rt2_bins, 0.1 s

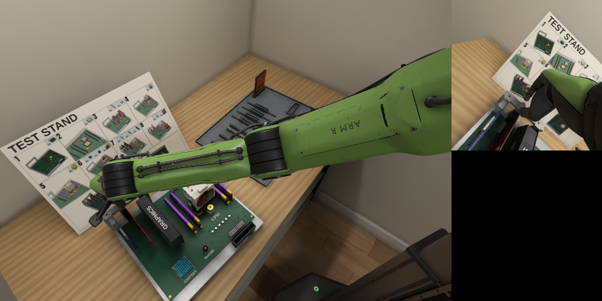R 522 -531 117, -3 -4 -100, 52 -86 2, 9, tips 15 30 124, 16 64 125, 6 44 74, -10 40 66. Base. Camera 390 -117 730, -25 -57 -78, -91 41 0

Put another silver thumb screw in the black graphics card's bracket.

0 125 125 135 121 126 137 218 128 128 128 128 128 128 128 128 128 128 128 128 128 128 128
